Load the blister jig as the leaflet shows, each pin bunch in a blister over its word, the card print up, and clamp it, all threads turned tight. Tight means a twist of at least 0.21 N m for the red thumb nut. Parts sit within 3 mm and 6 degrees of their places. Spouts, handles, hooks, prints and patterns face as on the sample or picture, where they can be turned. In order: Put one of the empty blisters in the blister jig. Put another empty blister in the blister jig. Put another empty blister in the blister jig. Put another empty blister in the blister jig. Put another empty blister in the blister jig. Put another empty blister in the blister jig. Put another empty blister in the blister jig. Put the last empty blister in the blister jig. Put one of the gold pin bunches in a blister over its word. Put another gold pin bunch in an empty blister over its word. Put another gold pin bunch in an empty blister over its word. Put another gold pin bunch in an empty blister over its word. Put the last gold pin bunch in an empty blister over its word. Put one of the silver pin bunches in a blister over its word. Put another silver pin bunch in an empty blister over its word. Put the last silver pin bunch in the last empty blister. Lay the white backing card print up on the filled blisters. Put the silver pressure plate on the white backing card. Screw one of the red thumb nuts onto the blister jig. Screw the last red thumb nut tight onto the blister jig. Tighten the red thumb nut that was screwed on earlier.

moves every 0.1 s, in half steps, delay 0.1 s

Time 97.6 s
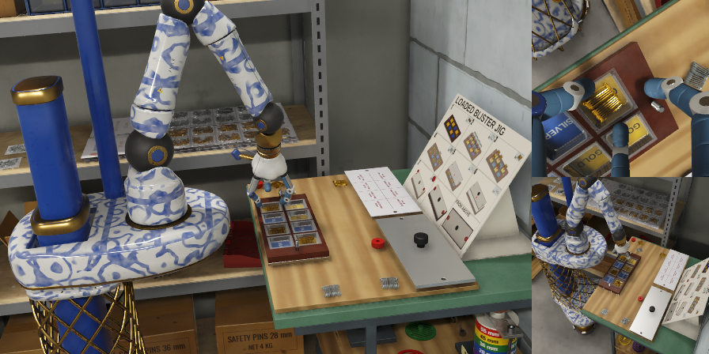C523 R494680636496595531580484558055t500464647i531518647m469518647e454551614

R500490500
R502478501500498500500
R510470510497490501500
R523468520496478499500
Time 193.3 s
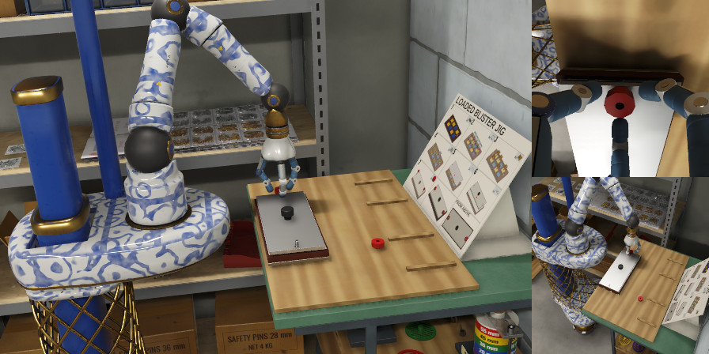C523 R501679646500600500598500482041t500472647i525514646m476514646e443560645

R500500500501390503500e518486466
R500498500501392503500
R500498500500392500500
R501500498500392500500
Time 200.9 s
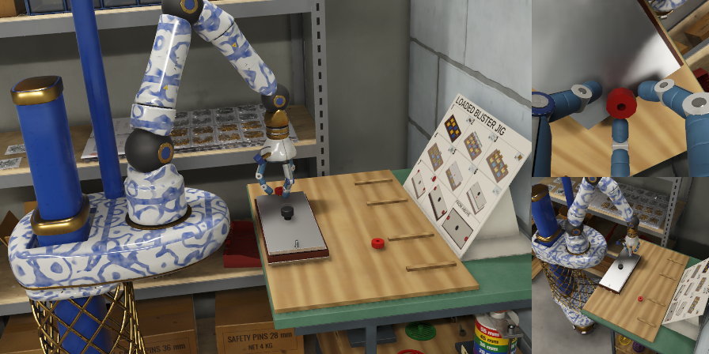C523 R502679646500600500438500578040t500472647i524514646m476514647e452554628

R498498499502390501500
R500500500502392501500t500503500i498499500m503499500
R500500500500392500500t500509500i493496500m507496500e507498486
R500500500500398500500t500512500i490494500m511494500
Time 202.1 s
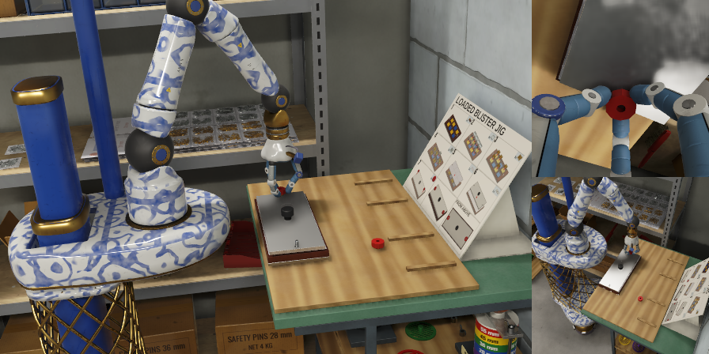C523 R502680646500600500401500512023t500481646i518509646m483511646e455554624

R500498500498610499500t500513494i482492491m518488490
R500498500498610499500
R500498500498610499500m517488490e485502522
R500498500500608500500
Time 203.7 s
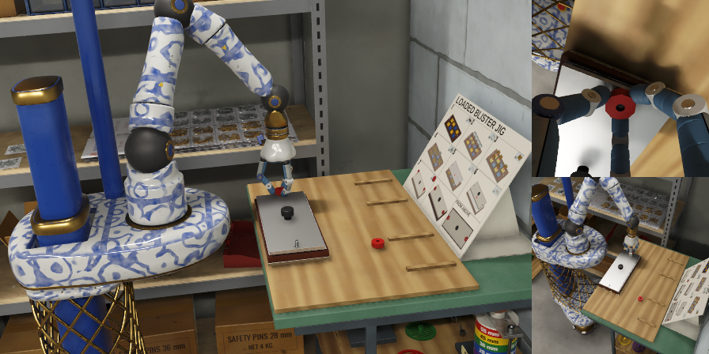C523 R501680646500600500598500480023t500481646i517509646m483510646e444559645

R502498497500610500500e482524541
R501498498500612500500
R501498498498610499500
R501498498498608499500
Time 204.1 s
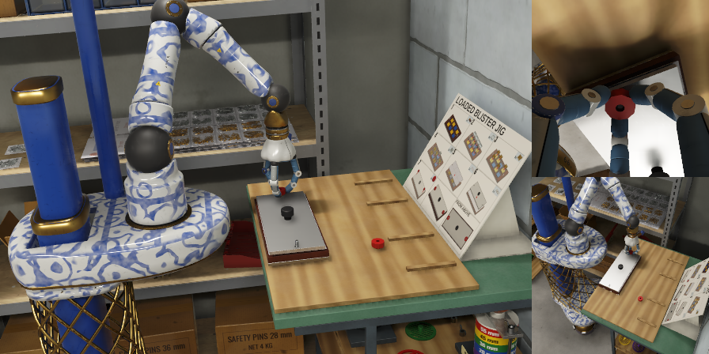C523 R501680646500600500553500415023t500481646i516509646m482509646e440565653

R499498497498610499500e481532543
R499498497500610500500
R501498498500608500500t500511495i487496493m514491492e482538541
R499498497500610500500t500504499i495498498m505497498
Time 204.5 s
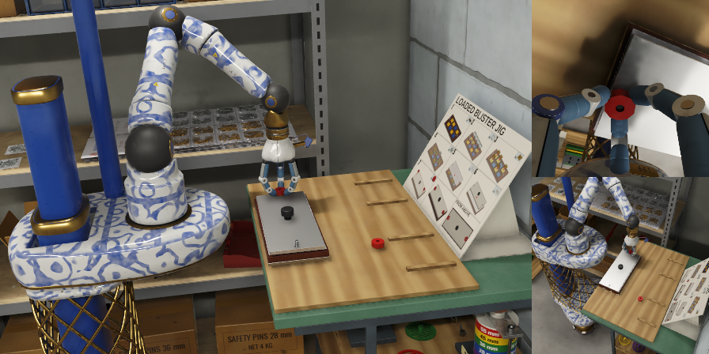C523 R502680646500600501475500403023t500481646i516509646m482509646e436572662

R500498500498602499500t500499500i501500500m500501500
R500498500500564500500t500499500i501500500m499500500
R500498500500524500500t500498500i501501500m499500500
Rt500497500i501501500m498500500
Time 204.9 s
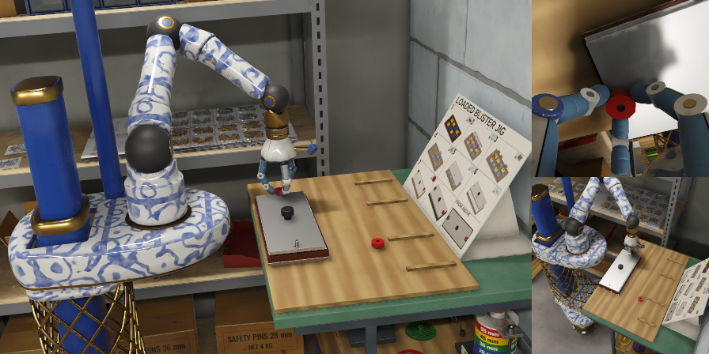C523 R502680646500600500433501426027t500479646i519509646m480511647e434576666

Rt500494500i505504500m495502499
Rt500494500i505504500m495503499
Ri505503500
Ri503502500m499502500
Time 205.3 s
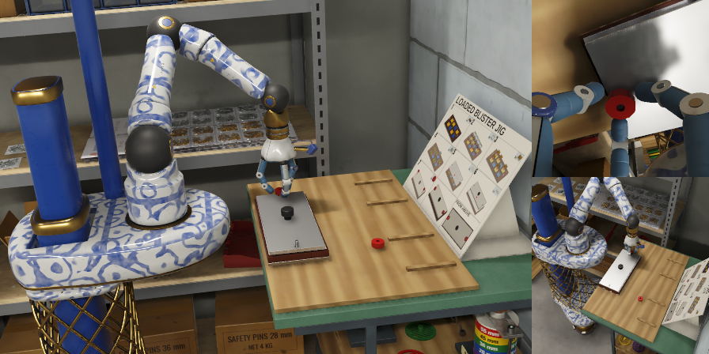C523 R502680646500600500433500426039t500473647i523513646m475513646e434576666

R501490498t500499500
R502480497500496500500t500497500i503502500m498502500
R511474488500480500500t500496500i503502500m497502500
R521472476500460500500e521480480
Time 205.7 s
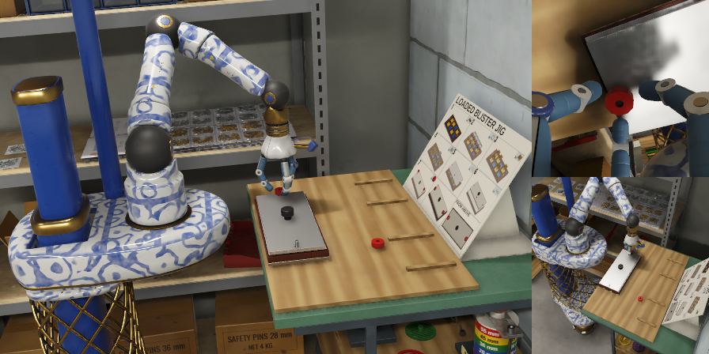C523 R502676645500600500438500422045t500470647i526515646m474515646e434574665

R536480461500436500500
R544492450499418502500
R550498444499410502500
R551500443502406501500
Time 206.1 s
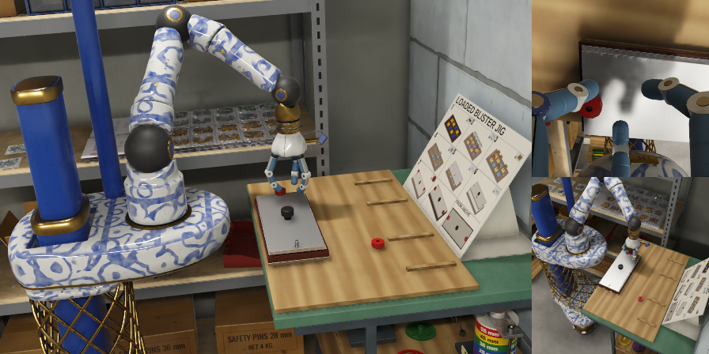C523 R511674635499600500487500401048t500468647i527516646m473516646e445569657

R551498443503406499500e565482450
R550498444501406498500
R551500445500406500500
R553500444500406500500
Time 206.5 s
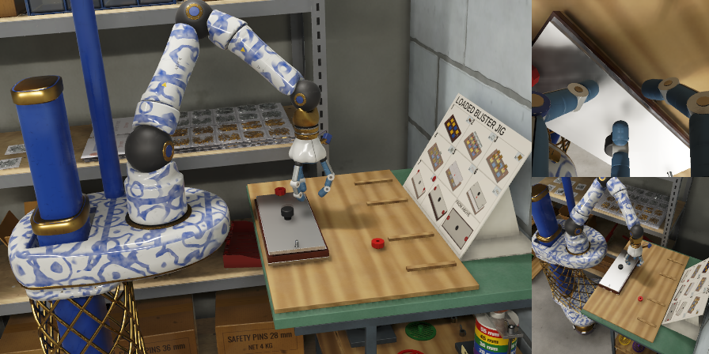C523 R522674623499600500554501416048t500468647i527516646m472516646e459566646

R551500443501406498500
R550498444501408498500e547502452
R550498444500408500500e546508457
R550500444500406500500e546510454
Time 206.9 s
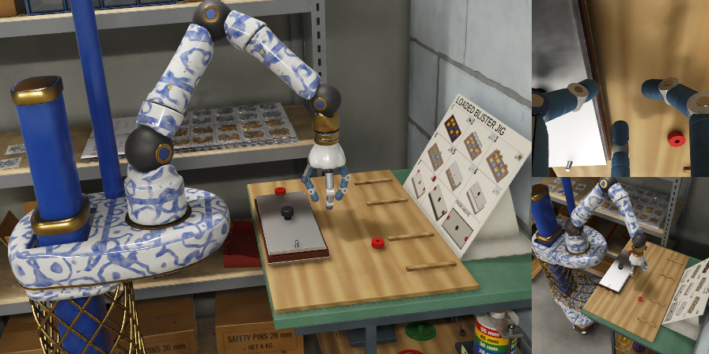C523 R533673611499600500595501470048t500468647i527516646m472516646e470566635

R550500444501406498500e545508451
R550500444501406498500
R550500444500406500500
R551500443500406500500
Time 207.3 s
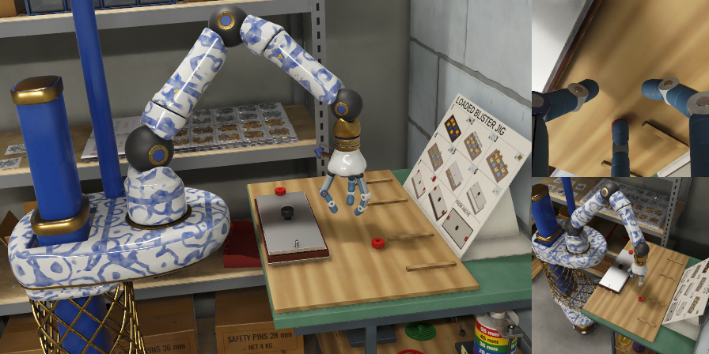C523 R544674599499600500593501538048t500468647i527516646m472516646e480568624

R553500444501406498500
R549502446501408498500
R541508453501422498500e532524459
R533516462500438500500
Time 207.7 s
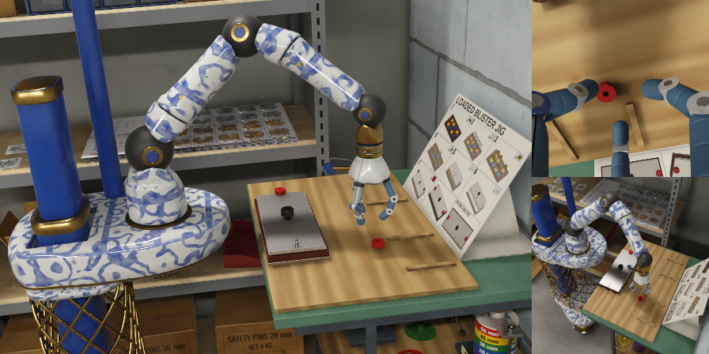C523 R554674588500600500551500586048t500468647i527516646m472516646e488573613

R520530477500460500500
R510538490501482498500
R504532498
R500522500498500499500
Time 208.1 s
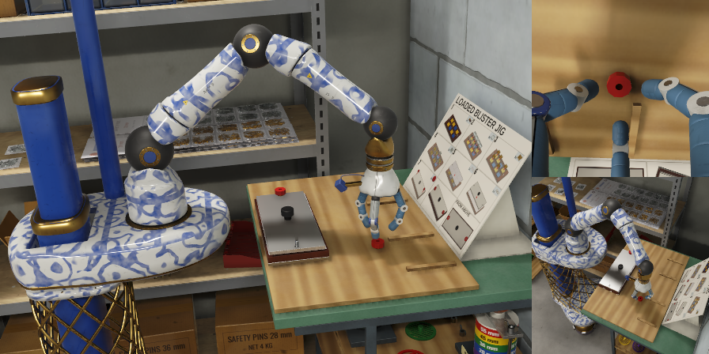C523 R558681585500600501534500594048t500468647i527516646m472516646e492577610

R500512500498500499500
hold
hold
hold
R498502499500496500500
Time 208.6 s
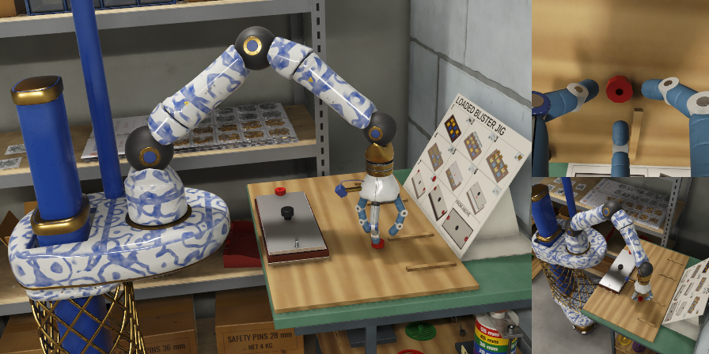C523 R558683585500600500534500594048t500468647i527516646m472516646e493578610

R498508499500490500500
R498514499500484500500
R498520499500482500500
R498520499500486500500
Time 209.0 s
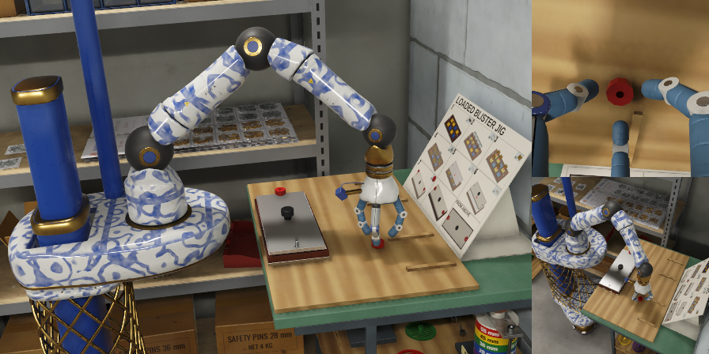C523 R557685585500600500526500597048t500468647i527516646m472516646e494579609

R498518499500490500500t500503500i498499500m501499500
R498512499t500508500i493496500m506496500
R500508500t500512500i490494500m509494500
Rt500512500i490494500m510494500
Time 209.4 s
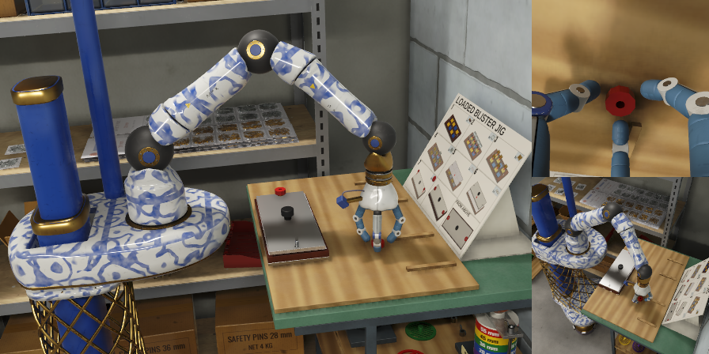C523 R557688584500600500520500598039t500473647i524514646m475514646e495580608

Rt500505500i491495500m510495500
Rt500503500i498499500m504498500
Rt500503498i497498498m503499498
Rt500507497i493496496m506497496
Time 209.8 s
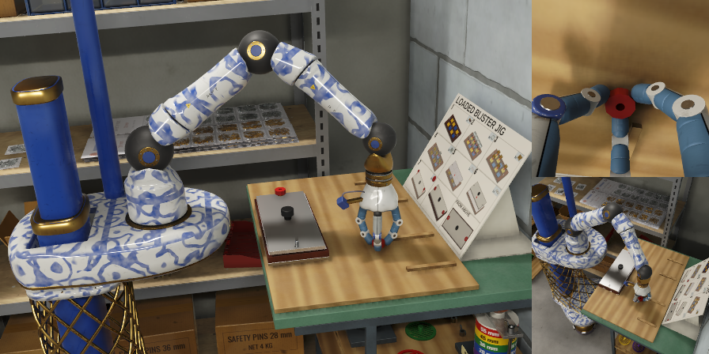C523 R557688584500600500520500598026t500480647i518511648m481510647e495580608

R498498499
R498488499m506496497
R500474500
R499454502t500505498
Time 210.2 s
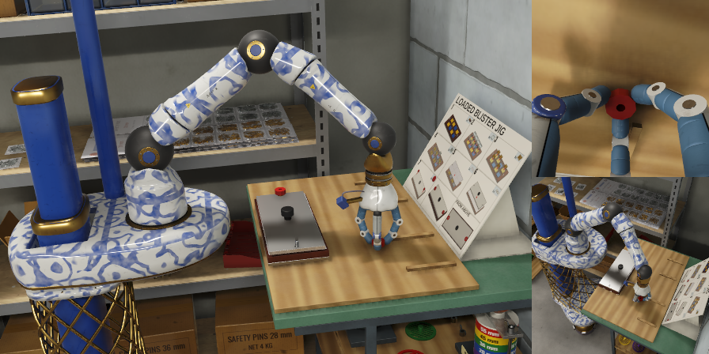C523 R557687584500600500520500598025t500481646i518510647m482511646e494579608

R497440501500498500500
R482442498500488500500
R465452495500474500500
R440470493502458501500e454454493
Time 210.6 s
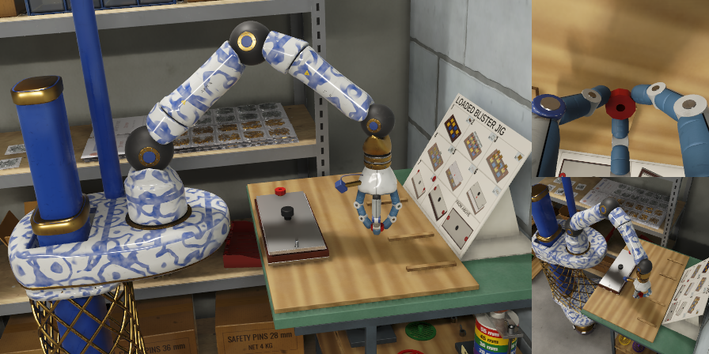C523 R555676584500600500514500599025t500481646i518510647m482510646e487571608

R417486490502444501500
R409496489500438500500
R404498488499434502500
R402498487501432503500
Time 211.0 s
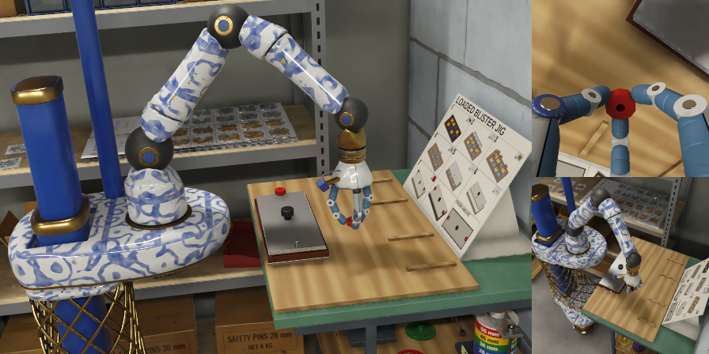C523 R537673582501600500473500596025t500481646i518510647m482510646e474560604

R404500488501434503500
R409500489502436501500
R417500490500444500500
R440502493499458502500
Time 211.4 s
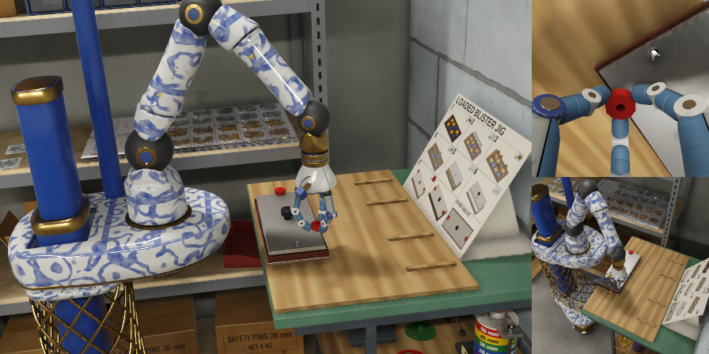C523 R517673579501600500432500573025t500481646i518510647m482510646e461553599

R463502494501474503500
R485502497501488503500
R494500498
hold
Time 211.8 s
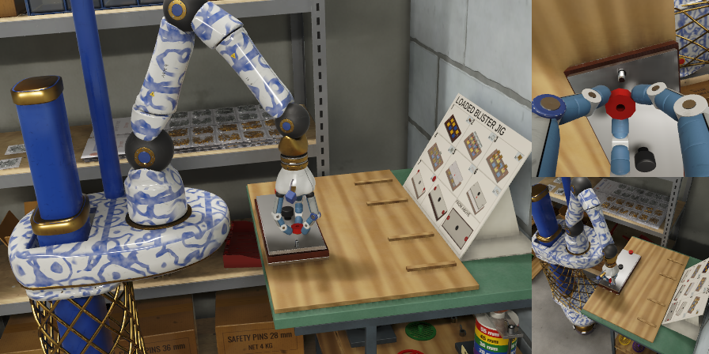C523 R510673578500600500420500561025t500481646i518510647m482510646e458552598

hold
R501502496
R500504490i494495497
R498506484
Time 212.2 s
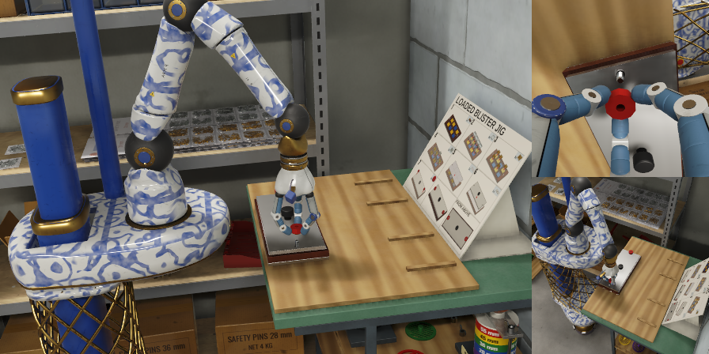C523 R510674578500600500421500561025t500481646i518510647m482510646e458552598

R498508482
R499510487
R500512493
R499512497
